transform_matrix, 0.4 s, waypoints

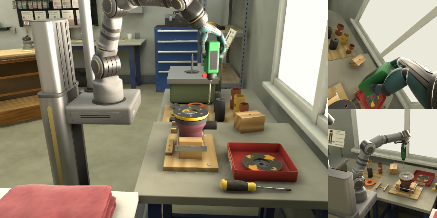R 491 -207 355, 4 2 -100, 95 31 4, 36, tips 19 14 105, 16 62 105, 2 62 106. Base. Camera 397 -1211 521, -7 94 -34, 100 7 -2
matrix: -0.309 0.951 0.036 0.491 0.951 0.308 0.021 -0.207 0.009 0.041 -0.999 0.355; gripper: 0.036; thumb: 0.019 0.014 0.105; index: 0.016 0.062 0.105; middle: 0.002 0.062 0.106
base: 0.000 0.000 0.000

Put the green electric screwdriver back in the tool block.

matrix: -0.361 0.931 0.049 0.577 0.933 0.360 0.027 -0.128 0.007 0.056 -0.998 0.326; gripper: 0.020; thumb: 0.017 0.042 0.097; index: 0.017 0.047 0.101; middle: 0.003 0.048 0.101
